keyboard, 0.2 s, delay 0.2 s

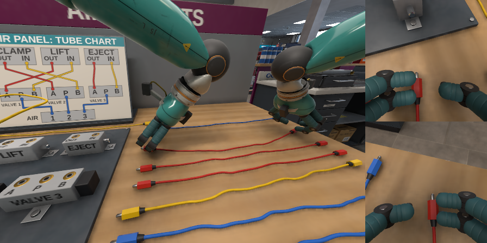R 367 188 359, 55 78 28, 48 -3 -88, 23, tips 0 -22 130, 12 19 131, -12 19 131. L -90 185 270, -60 80 8, 16 2 99, 23, tips 0 22 129, 12 -19 130, -12 -18 130. Base. Head 0 26. Camera 1061, 0 43 90, 100 0 0

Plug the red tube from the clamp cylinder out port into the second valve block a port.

R> d2 f1 s2 k2 x6 thumb 0 2 0 index 0 -1 0 middle 0 -1 0 L> a1 s3 k2 l1 x5 thumb 0 -4 0 index 0 1 0 middle 0 -1 1
